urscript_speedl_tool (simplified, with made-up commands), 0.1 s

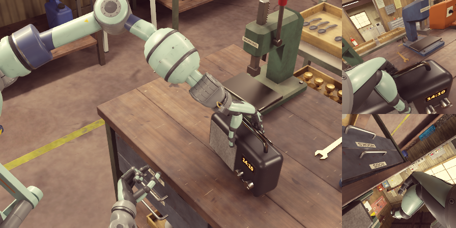R -61 890 786, 70 -24 67, -59 33 74, 26, tips 15 19 125, 15 75 125, 6 43 74, -10 40 66. L 216 815 856, 18 97 -18, -87 7 -49, 85, tips 15 4 124, 21 -99 126, 4 -92 125, -13 -93 122. Camera 1775, 0 65 76, 100 0 0

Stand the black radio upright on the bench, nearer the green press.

right: speedl(in_tool([0.000, 0.000, 0.000, 0.00, 0.00, 0.00]), a=5)
right: rq_move(186)
right: set_thumb([0.000, 0.000, 0.000])
right: set_index([0.000, 0.000, 0.000])
right: set_middle([0.000, 0.000, 0.000])
right: set_ring([0.000, 0.000, 0.000])
left: speedl(in_tool([0.000, 0.000, 0.000, 0.00, 0.00, 0.00]), a=5)
left: rq_move(67)
left: set_thumb([-0.018, 0.170, -0.010])
left: set_index([0.010, -0.080, -0.020])
left: set_middle([0.000, -0.060, 0.000])
left: set_ring([0.000, -0.010, 0.000])
